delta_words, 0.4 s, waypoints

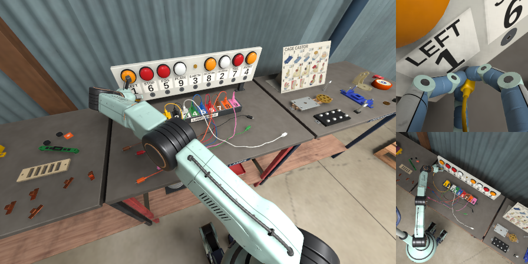R -326 447 617, 6 57 82, 61 62 -48, 3, tips 0 -1 143, 11 7 144, -12 5 143. Base. Head -18 50. Camera 567, 0 76 65, 100 0 0

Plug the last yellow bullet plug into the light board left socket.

R left 2 down 2 away 8 tipaway 1 open 14t500517488i473484480m526487482 B500501500 E500500
